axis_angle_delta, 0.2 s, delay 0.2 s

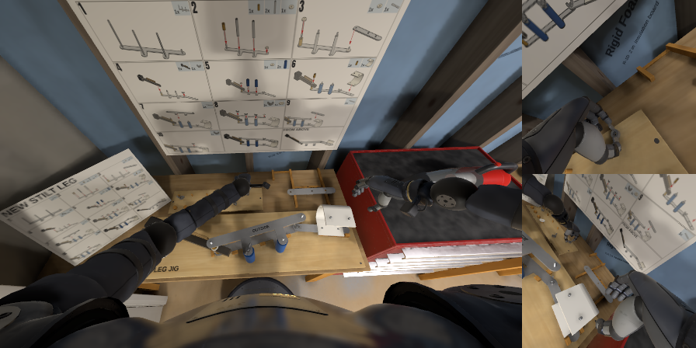R 385 -362 251, -1 9 -100, 90 43 3, 48, tips 15 15 124, 21 78 126, 4 78 125, -12 79 122, -28 81 110. L 590 45 21, 3 0 -100, -100 0 -3, 22, tips 15 -20 124, 15 -71 126, 6 -43 75, -10 -40 66, -21 -39 60. Base. Camera 124 -3 777, 59 -3 -80, -4 -100 0

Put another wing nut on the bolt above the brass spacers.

right position: 0.0 0.0 0.0; gripper: 4.7; index: 0.0 0.0 0.0; middle: 0.0 -0.1 0.0; little: 0.0 0.0 0.0
left position: 0.0 0.0 0.0; gripper: 0.6; thumb: 0.1 -1.1 -0.2; index: 0.2 1.2 -0.3; middle: 0.0 0.0 -0.2; ring: 0.0 0.0 -0.3; little: 0.1 0.0 -0.3
base: 0.0 0.0 0.0
